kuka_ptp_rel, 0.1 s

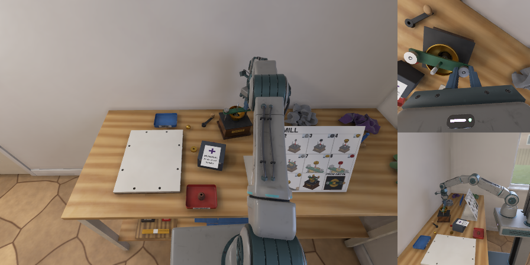R joints 9 62 -9 52 9 66 133, 733 -145 157, 0 0 -100, 52 -86 0, 23. Torso joints 591. Base. Head -3 49. Camera 2 146 800, 66 -3 -75, -5 -100 0

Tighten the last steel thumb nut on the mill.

PTP_REL {A1 -0.25, A2 0.11, A3 -0.67, A4 -0.04, A5 0.66, A6 0.01, A7 3.13}
GRIP(0.0)
